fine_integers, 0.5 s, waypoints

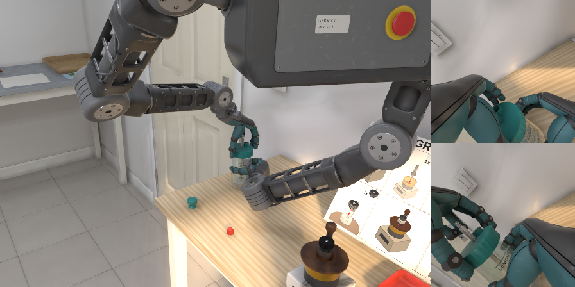R 447 7 69, 89 39 -24, 40 -92 1, 59, tips 15 10 124, 21 83 125, 4 84 125, -13 85 121. L 451 5 125, 1 -1 -100, -54 84 -1, 83, tips 15 2 124, 24 -96 125, 6 -96 126, -10 -40 65. Base. Camera -594 312 635, 89 -19 -41, -20 -98 1
44707,670,6906,-22450,-4794,-17628,5856,1508,964,12432,2076,8250,12515,384,8390,12539,-1252,8455,12122,45076,516,12461,-8756,30156,-227,8315,1487,220,12427,2375,-9576,12542,592,-9613,12558,-980,-4039,6490,0,0,0

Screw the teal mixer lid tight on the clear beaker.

44739,670,6889,-22450,-4785,-17617,4361,1476,2769,12240,2102,7190,12429,417,7845,12452,-1254,8193,12173,45352,868,12461,-21325,22884,-218,8331,1465,320,12415,2374,-9596,12539,590,-9634,12558,-981,-4053,6617,-42,-24,3
